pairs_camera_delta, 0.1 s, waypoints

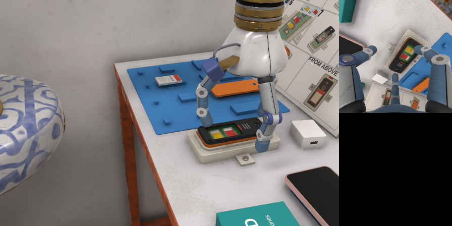R 112 14 508, 0 85 52, -28 -50 82, 92, tips 0 -54 147, 47 27 148, -48 27 148. Camera 337, -1 -85 -52

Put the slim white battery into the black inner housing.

position x=+0 y=-5 z=-3 rotation rx=-0.2 ry=+0.0 rz=+0.1 grip=-1 thumb thumb_x=+0 thumb_y=+0 thumb_z=+0 index index_x=+0 index_y=+0 index_z=-1 middle middle_x=+1 middle_y=+0 middle_z=-1
